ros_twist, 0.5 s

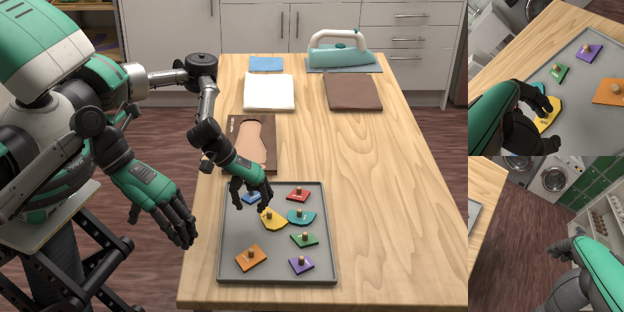R 458 -185 286, 0 0 -100, 100 0 0, 96, tips 15 -12 123, 21 106 124, 4 106 125, -13 107 122, -28 104 102. L 481 175 74, 0 0 -100, -96 -29 0, 34, tips 15 -22 125, 24 -72 125, 6 -71 125, -10 -40 66, -22 -39 60. Base. Camera 871 -806 899, -34 77 -54, 92 38 -3

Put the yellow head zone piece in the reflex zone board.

right_twist: {linear: {x: 0.000, y: 0.000, z: 0.000}, angular: {x: 0.00, y: 0.00, z: 0.00}}
right_gripper: {position: 0.096}
right_thumb: {thumb_x: 0.000, thumb_y: 0.000, thumb_z: 0.000}
right_index: {index_x: 0.000, index_y: 0.000, index_z: 0.000}
right_middle: {middle_x: 0.000, middle_y: 0.000, middle_z: 0.000}
right_ring: {ring_x: 0.000, ring_y: 0.000, ring_z: 0.000}
right_little: {little_x: 0.000, little_y: 0.000, little_z: 0.000}
left_twist: {linear: {x: 0.073, y: 0.081, z: -0.034}, angular: {x: 0.00, y: 0.00, z: 0.34}}
left_gripper: {position: 0.034}
left_thumb: {thumb_x: 0.000, thumb_y: 0.000, thumb_z: 0.000}
left_index: {index_x: 0.000, index_y: 0.000, index_z: 0.000}
left_middle: {middle_x: 0.000, middle_y: 0.000, middle_z: 0.000}
left_ring: {ring_x: 0.000, ring_y: 0.000, ring_z: 0.000}
left_little: {little_x: 0.000, little_y: 0.000, little_z: 0.000}
cmd_vel: {linear: {x: 0.000, y: 0.000}, angular: {z: 0.000}}
